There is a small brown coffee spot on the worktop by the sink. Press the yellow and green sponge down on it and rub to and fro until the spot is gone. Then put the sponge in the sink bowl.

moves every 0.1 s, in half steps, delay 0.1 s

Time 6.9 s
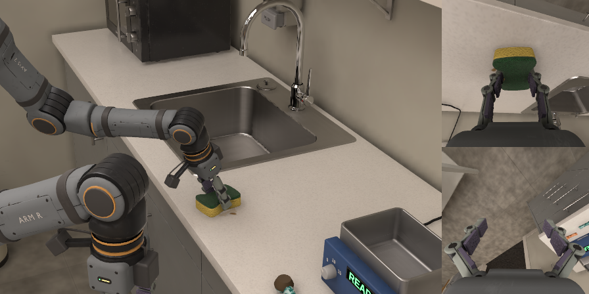C527 R472654419500600500535500594106e400625446 L500705589529593522439500579046e405653600

L511504486
L543504445
L563504416
L566502410
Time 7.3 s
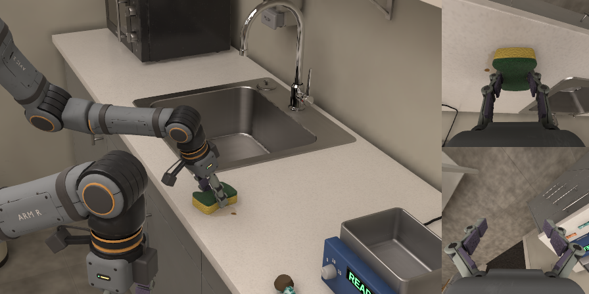C527 R471654420500600500535500594106e400625446 L503706587529593523438500578046e409653592

L552502426
L519502469
L486502513
L452502558
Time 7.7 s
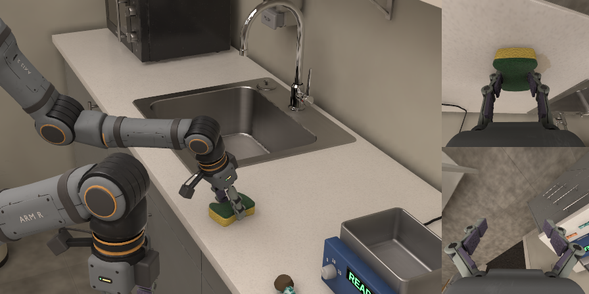C527 R472654419500600500535500594106e400625446 L511706576528593523438499578046e414653584

L431504585
L429504590
L442504571
L476502529
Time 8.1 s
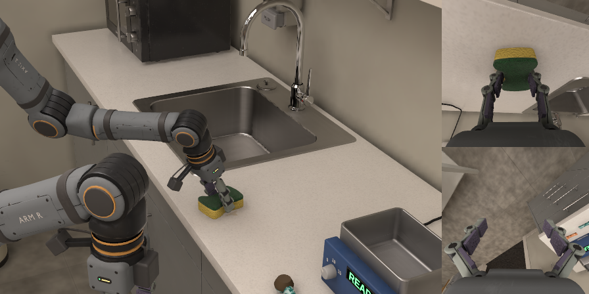C527 R471654419500600500535500594106e400625446 L501706588529593522438501579045e405653599

L509504487
L542504443
L563502416
L565502411
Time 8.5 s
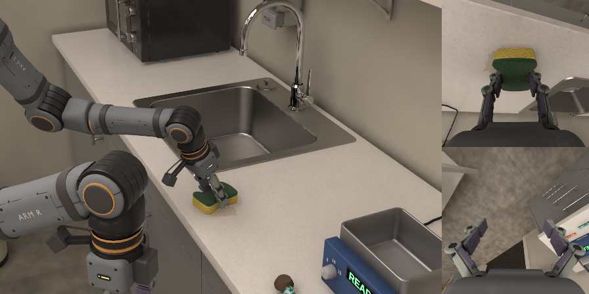C527 R471654420500600500535500594106e400625446 L503706587529593523438500578046e409654592

L552502426
L519502469
L486502513
L452502559
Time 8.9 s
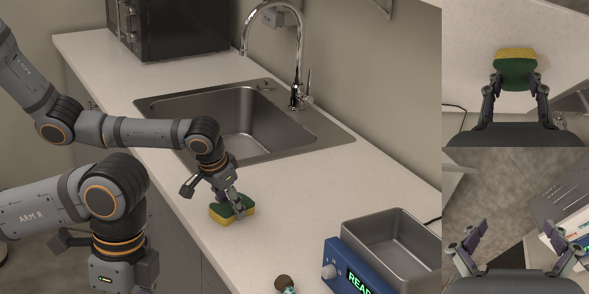C527 R472654419500600500535500594106e400625446 L511706576528593523438499578045e414653583

L430502587
L422494598
L424484594
L435468583
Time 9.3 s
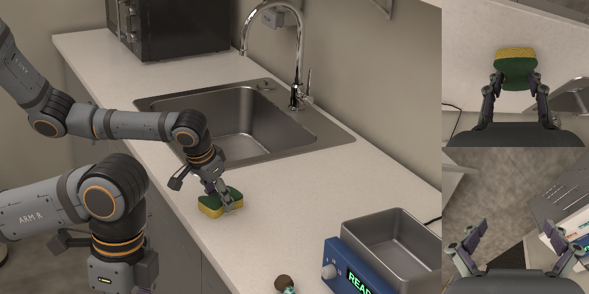C527 R472654419500600500535500594106e400625446 L501705589529593522438500579045e404652602

L445456572502500499500
L457450555
L466454540
L474462525
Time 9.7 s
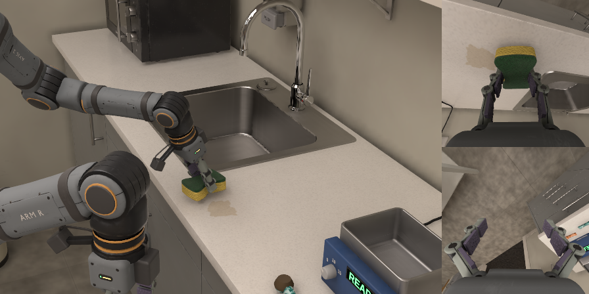C527 R472654419499600500535500594106e400625446 L492699601530593523438500579045e399642619

L483474515
hold
L495492504
hold
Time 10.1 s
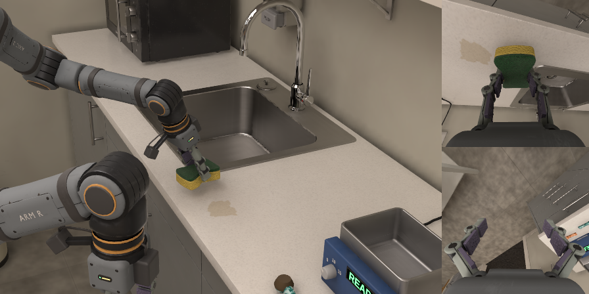C527 R472654419500600500535500594106e400625446 L490695603530593523438500579045e399637624

hold
hold
L502494514500496500500
L510488535500488500500
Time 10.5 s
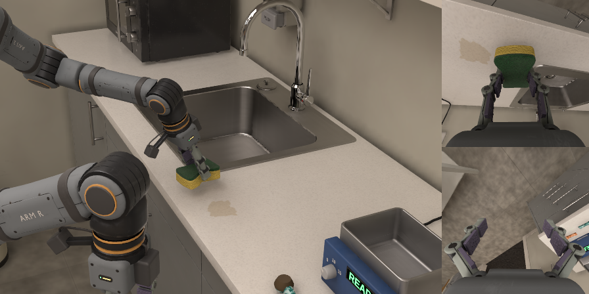C527 R472654419500600500535500594106e400625446 L490695603529593523438500579045e399637624

L523480569500478500500
L535474594500468500500
L543468617500460500500
L545466627500458500500
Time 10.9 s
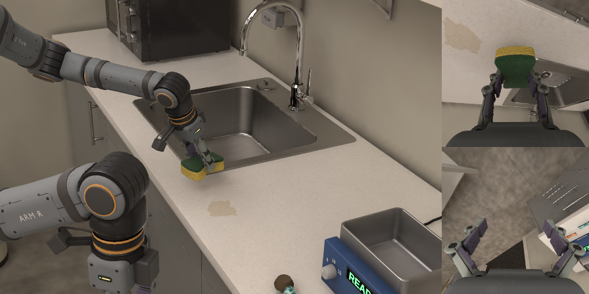C527 R472654419500600500535500594106e400625446 L494693615526593527428500570045e403632627

L542460630502456499500
L539458632502456499500
L532454633502456499500
L526450633502456499500
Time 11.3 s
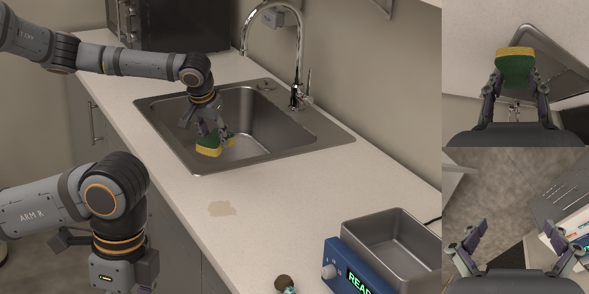C527 R472654419500600500535500594106e400625446 L502687637518593532413500550045e411628625

L516446631502456499500
L507442631502456499500
L493438629502456499500
L481436626502458499500
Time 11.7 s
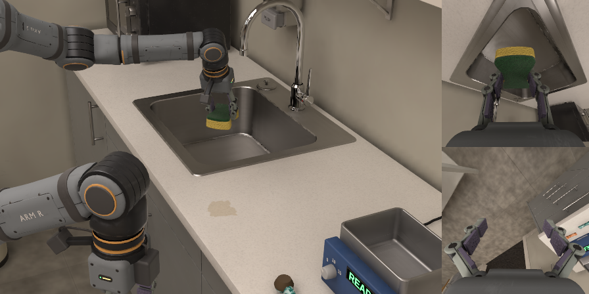C527 R472654419500600500535500594106e400625446 L506678659509593535403500526045e421622621

L470436613504462498500
L466440597504468500500
L466452571503476501500
L472466548503484501500
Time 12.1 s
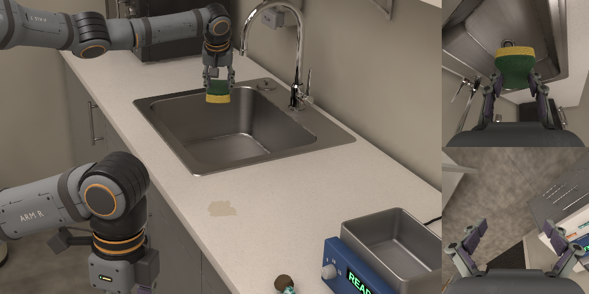C527 R472654419500600500535500594106e400625446 L502669678502593536400500505045e429612619

L481480522
hold
hold
L495496498
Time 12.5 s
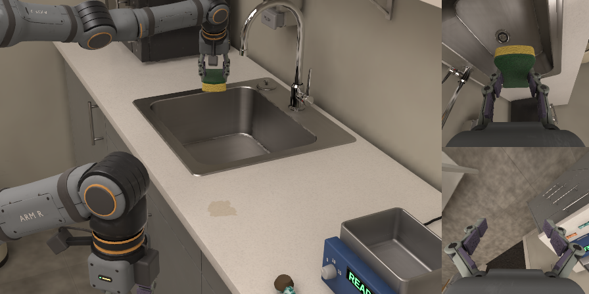C527 R472654419500600500535500594106e400625446 L499666683499593537400500500045e429610619

hold
hold
hold
R497500499 L494498496
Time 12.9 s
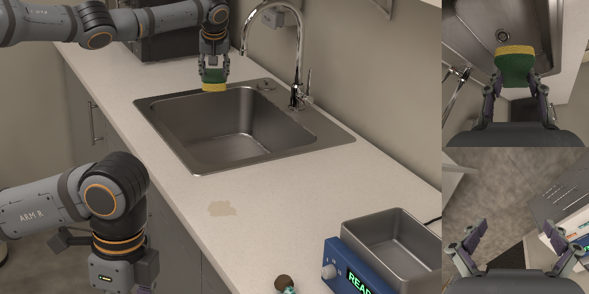C527 R472654419500600500535500594106e400625446 L500665683499593537400500500045e430610619

R497506499e503502501 L494504496e503506497
R496514500e503510501 L494512496e503514497
R495524498e503522501 L494522496e503524497
R495532498e503532501 L494532496e503534497
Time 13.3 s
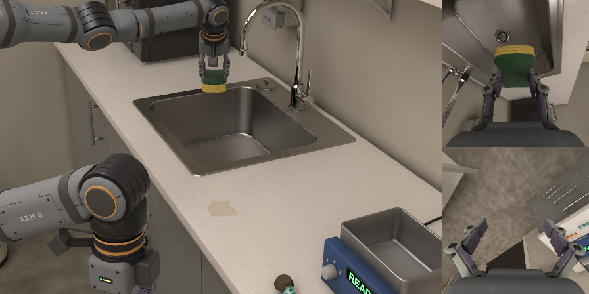C527 R472656419500600500535500594106e400627446 L500667683500593537400500500045e430612619

R497542497e502540499 L494540496e505542496
R497550499e503546501 L494550496e505548496
R497560499e501550502 L494558496e506550493
R497560499e501550502 L494558496e506550493
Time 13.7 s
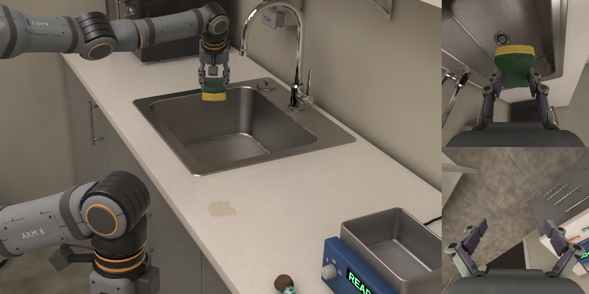C527 R472663419500600500535500594106e400635446 L500675683499593537400499500045e430620619

R496556500e501550502 L495552498e506548495
R496552500e503550501 L495550498e505550496
R496550500e503550501 L495548498e505552496
R497552499e503550501 L494550496e503554497
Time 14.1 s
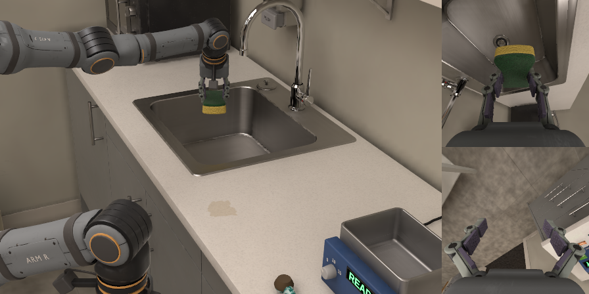C527 R472673419500600500535500594106e399644446 L500685683499593537400499500045e430628619

R497552499e503550501 L494550496e503552497
R497550499e503548501 L494548496e503550497
R497548499e503546501 L495546498e503550497
R497550499e503548501 L495548498e503552497
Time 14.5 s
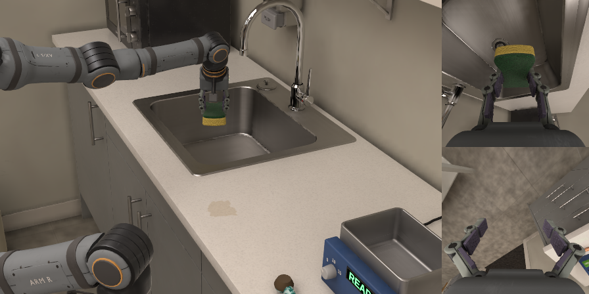C527 R472682419500600500535500594106e400653446 L500693683499593537400499500045e430637619

R496550500e503550501 L495548498e504554498
R496554500e502552499 L494552496e503554497
R496552500e502550499 L494550496e503552497
R497552497e502548499 L494550496e503550497
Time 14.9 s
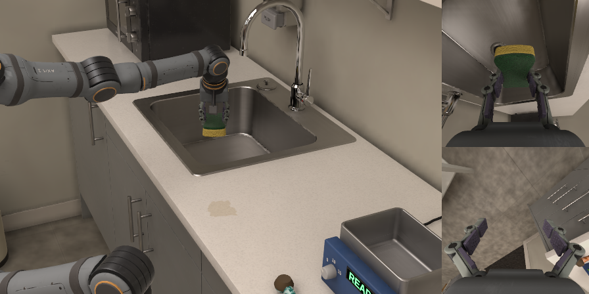C527 R472691419500600500535500594106e400662446 L499702683499593537400500500045e430646619

R497550497e502548499 L494548496e503550497
R497550497e502548499 L494548496e503550497
R497548499e503548501 L495546498e503550497
R497550499e503550501 L495550498e503550497
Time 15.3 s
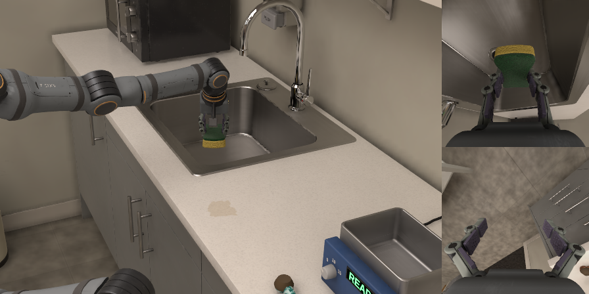C527 R472700419500600500535500594106e400670446 L499711683499593537400499500045e430655619

R497550499e503550501 L495548498e503552497
R496552500e503550501 L494550496e503552497
R496550500e503548501 L496548495e503550497
R497548499e503546501 L495546498e503548497
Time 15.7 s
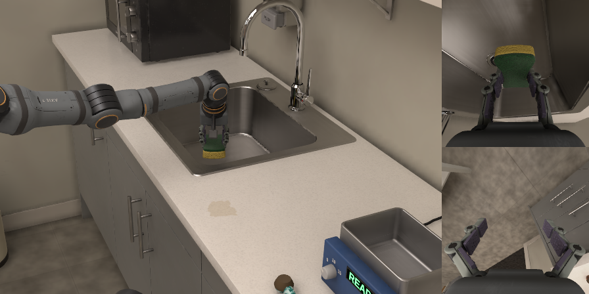C527 R472709419500600500535500594106e400679446 L499720683499593537400499500045e430664619

R497548499e503548501 L495546498e503550497
R497550499e503548501 L495548498e504552498
R497550499e503550501 L495548498e504552498
R497554499e503552501 L496552495e503552497
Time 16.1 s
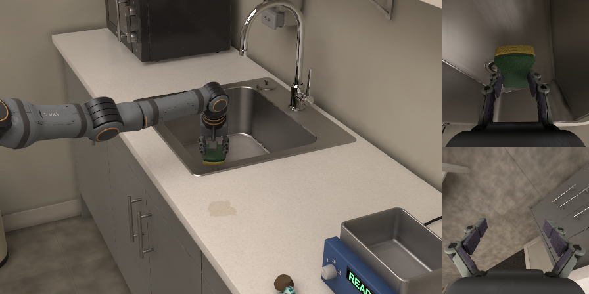C527 R472717419500600500535500594106e400688446 L499728683499593537400500500045e430672619

R497554499e503550501 L496550495e503552497
R497552499e503550501 L496550495e503550497
R497550499e503548501 L495546498e504550498
R497550499e503550501 L495548498e504550498
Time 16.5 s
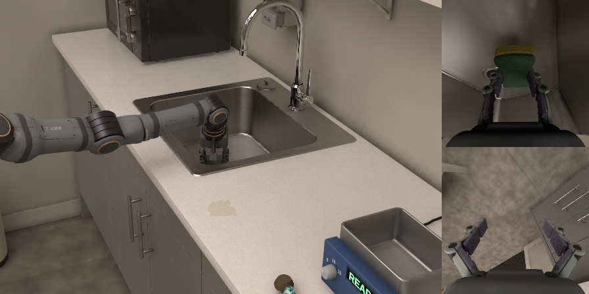C527 R472726419500600500535500594106e400697446 L499737683499593537400499500045e430681619

R496548500e503550501 L495546498e502552499
R496544500e504548500 L495542498e502552499
R497534499e504542500 L495534498e500548500
R497524499e504530500 L495524498e502536499
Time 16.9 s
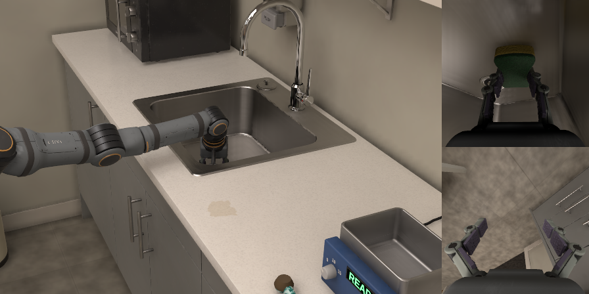C527 R472734419499600500535500594106e400705446 L499746683499593537400500500045e430690619

R497514499 L495514498e502520499
hold
R498502501
hold
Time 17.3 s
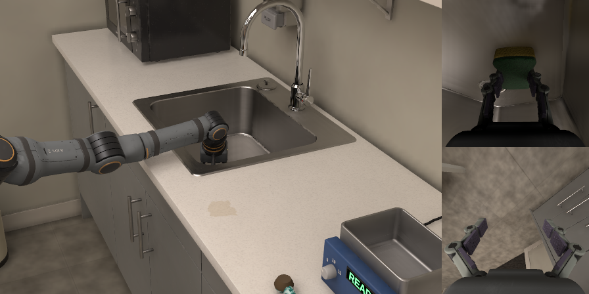C527 R472737419500600500535500594106e400708446 L499747683500593537400500500045e430693619

hold
hold
L496498495500500500540
L496494495500500500540
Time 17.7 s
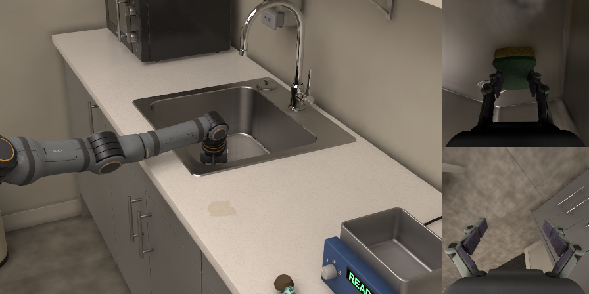C527 R472737419500600500535500594106e400708446 L499748683500593537400500500045e430693619

L497492497500500500540
L497486497
L495474498
L495458498
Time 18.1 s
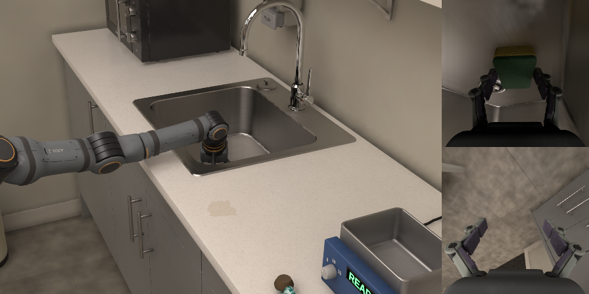C527 R472737419500600500535500594106e400708446 L499747683500593537400500500085e429693620

L495430498
L497402499
L497382499
L497374499
